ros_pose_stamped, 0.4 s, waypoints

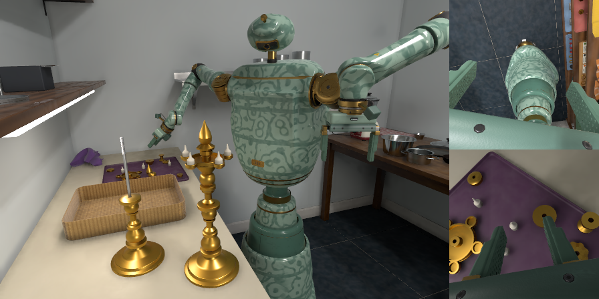R 185 -661 137, 28 -65 -71, -92 -39 -1, 45. L 256 365 284, -1 -1 -100, 57 -82 0, 110. Base. Camera 1003 593 523, -71 -64 -28, -66 75 -3
right_pose: {position: {x: 0.1853, y: -0.6611, z: 0.1369}, orientation: {x: 0.769, y: -0.513, z: 0.320, w: 0.209}}
right_gripper: {position: 0.0454}
left_pose: {position: {x: 0.2561, y: 0.3646, z: 0.2837}, orientation: {x: 0.954, y: 0.301, z: -0.006, w: 0.001}}
left_gripper: {position: 0.1100}
base: {forward: 0.0000, left: 0.0000, turn_left: 0.000}

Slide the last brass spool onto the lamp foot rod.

right_pose: {position: {x: 0.0955, y: -0.7240, z: 0.0904}, orientation: {x: 0.708, y: -0.593, z: 0.293, w: 0.247}}
left_pose: {position: {x: 0.2562, y: 0.3647, z: 0.2839}, orientation: {x: 0.954, y: 0.300, z: -0.005, w: 0.001}}
